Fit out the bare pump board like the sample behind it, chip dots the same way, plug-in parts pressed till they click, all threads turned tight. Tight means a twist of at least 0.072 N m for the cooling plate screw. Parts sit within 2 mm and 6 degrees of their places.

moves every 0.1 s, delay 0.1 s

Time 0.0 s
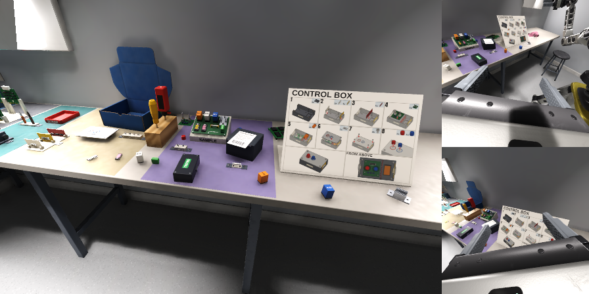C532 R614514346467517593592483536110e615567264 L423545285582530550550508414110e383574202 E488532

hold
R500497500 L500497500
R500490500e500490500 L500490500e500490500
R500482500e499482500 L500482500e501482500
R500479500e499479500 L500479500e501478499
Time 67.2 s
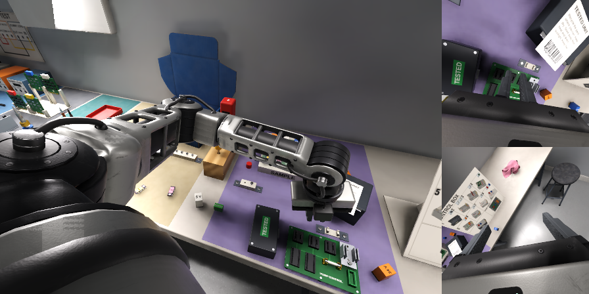C541 R631518208563574523534500406110e585510132 L551611321526595515596476487018e470555339 E548540

L464501542498489505500
L463501541494489509500e472485504
L462501541491489512500
L465500538490490512500
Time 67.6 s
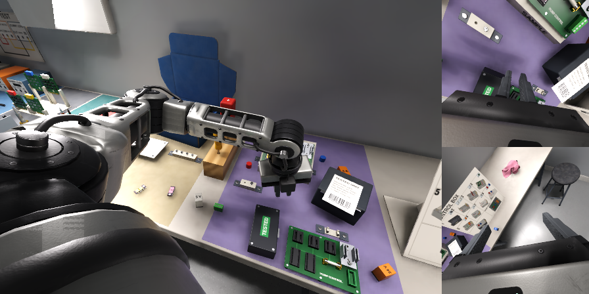C541 R631518208563574523534500406110e585510132 L537611337515598513599485503018e457550341 E548540

L468501533489491511500
L476500525492493507500
L486500515496496504500
L494500506
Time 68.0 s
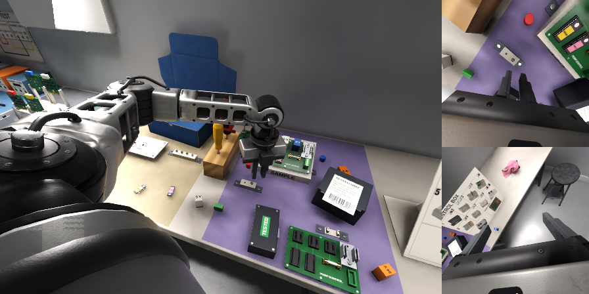C541 R631518208563574523534500406110e585510132 L524612350500600500599500516018e453548341 E548540

L498500502
hold
hold
hold
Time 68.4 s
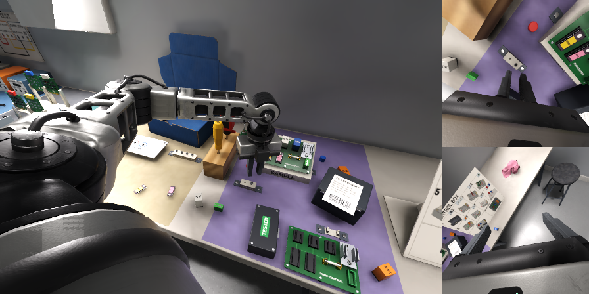C541 R631518208563574523534500406110e585510132 L524612351500600500599500516018e453548341 E548540

L501509500
L501518500
L500524500
L500525500
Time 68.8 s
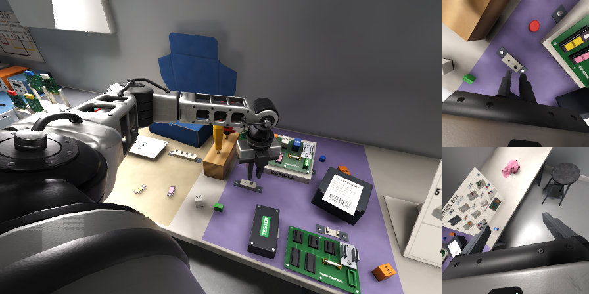C541 R631518208563574523534500406110e585510132 L524619351500600500599500516018e454550340 E548540

L500522500
L500515500
L500508500
hold
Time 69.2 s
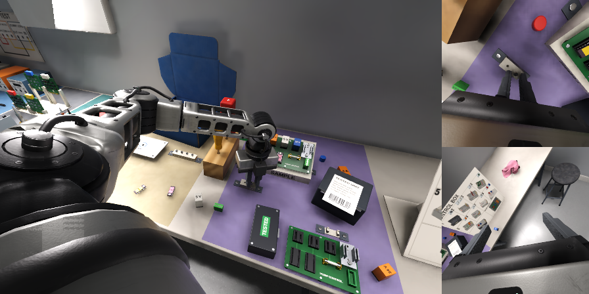C541 R631518208563574523534500406110e585510132 L524625351500600500599500516018e455553340 E548540

hold
hold
L500500500500499500482
hold
hold
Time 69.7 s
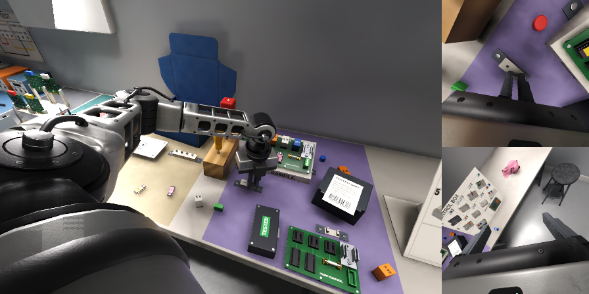C541 R631518208563574523534500406110e585510132 L524625351500600500599500517008e455553340 E548540

hold
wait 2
L500494500
L500486499500501500500
L503472498500505500500
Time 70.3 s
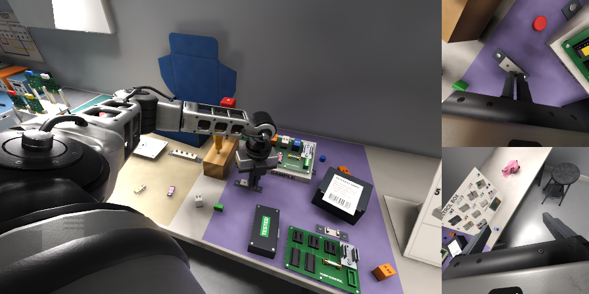C541 R631518208563574523534500406110e585510132 L524621351500600500599500515008e454552340 E548540

L506461496501511499500
L511461491503521498500
L516468487506531497500
L520481486508536496500e508491503
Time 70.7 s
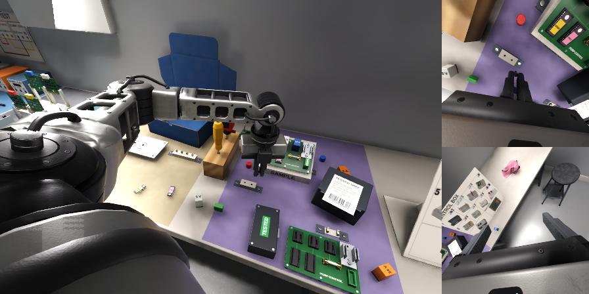C541 R631518208563574523534500406110e585510132 L529607347504600505599497486008e455547341 E548540

L521493486509537496500
L521499485509537497500
L521500484509537498500
L521500484510537498500
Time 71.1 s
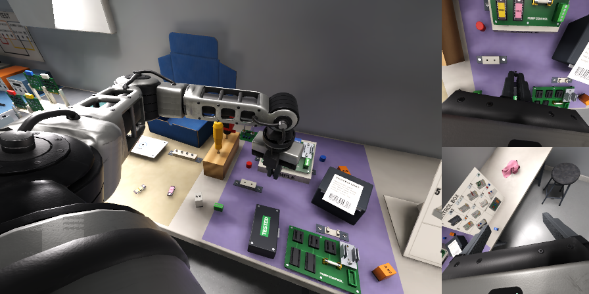C541 R631517208563574523534500406110e585510132 L538605341513598514576499435008e459546342 E548540

L521500484510537499500
L520500484510537500500
L520499484510537501500
L520499484509537502500
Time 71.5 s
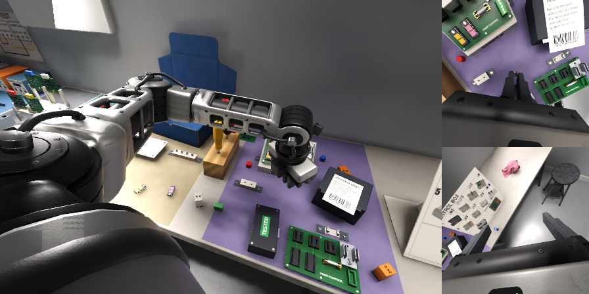C541 R631517208563574523534500406110e585510132 L548604333524595519523513404008e465546342 E548540

L521500483509537503500
L519501483508536505500e522495499
L519500483508536506500e523493499
L519499483507537507500
